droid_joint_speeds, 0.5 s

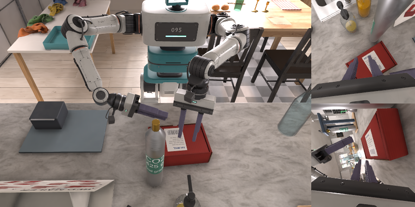R joints 113 39 -145 88 -147 -49 -14, 534 -71 139, 12 95 -30, -36 -23 -90, 15. L joints 106 -1 -102 42 -77 80 -157, 648 7 160, 25 -8 -96, -33 -94 -1, 40. Torso joints 380. Base. Camera 1107 -127 776, -71 3 -70, 2 100 2

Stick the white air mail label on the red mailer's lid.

[0.21, 0.20, -0.09, -0.07, -0.25, -0.25, 0.24, 0.53, 0.22, 0.48, -0.02, 0.46, 0.10, 0.10, -0.03, 0.37, 0.001, 0.000, 0.000, 0.000]
